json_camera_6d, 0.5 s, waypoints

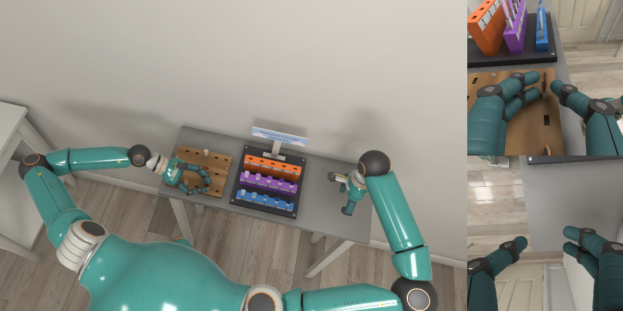R 330 130 1089, -2 46 89, 24 -86 45, 44, tips 0 -31 145, 12 30 146, -12 31 147. L -99 99 1241, 84 42 35, -30 89 -35, 12, tips 0 15 146, 12 -14 147, -12 -14 146. Base. Camera 1198, 2 -46 -89
{"right": {"position": [0.330, 0.130, 1.089], "rotation": [-0.970, -0.223, 0.094, 0.242, -0.861, 0.447], "gripper": 0.044, "thumb": [0.000, -0.031, 0.145], "index": [0.012, 0.030, 0.146], "middle": [-0.012, 0.031, 0.147]}, "left": {"position": [-0.099, 0.099, 1.241], "rotation": [0.454, -0.194, -0.870, -0.298, 0.887, -0.353], "gripper": 0.012, "thumb": [0.000, 0.015, 0.146], "index": [0.012, -0.014, 0.147], "middle": [-0.012, -0.014, 0.146]}, "base": [0.000, 0.000, 0.000]}

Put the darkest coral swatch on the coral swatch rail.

{"right": {"position": [0.330, 0.130, 1.089], "rotation": [-0.970, -0.223, 0.094, 0.241, -0.861, 0.447], "gripper": 0.045, "thumb": [0.000, -0.031, 0.145], "index": [0.012, 0.030, 0.146], "middle": [-0.012, 0.031, 0.147]}, "left": {"position": [-0.097, 0.098, 1.239], "rotation": [0.451, -0.197, -0.871, -0.298, 0.886, -0.355], "gripper": 0.000, "thumb": [0.000, 0.010, 0.146], "index": [0.012, -0.009, 0.146], "middle": [-0.012, -0.006, 0.146]}, "base": [0.000, 0.000, 0.000]}
